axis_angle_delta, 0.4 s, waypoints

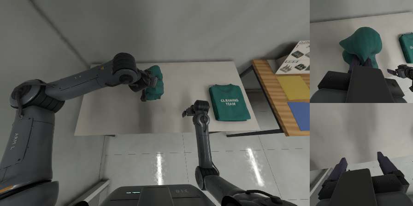R 409 -281 136, 0 0 -100, 0 -100 0, 94. L 560 4 411, 58 -24 -78, -37 -93 1, 15. Base. Camera 216 -3 915, 36 -1 -93, -3 -100 0

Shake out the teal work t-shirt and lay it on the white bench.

right position: 0.0 0.2 0.0; rotation: 0.99 -0.03 0.12 0.1
left position: 0.0 0.2 0.0; rotation: 0.15 -0.70 -0.70 0.3; gripper: 0.8
base: 0.0 -1.5 0.0
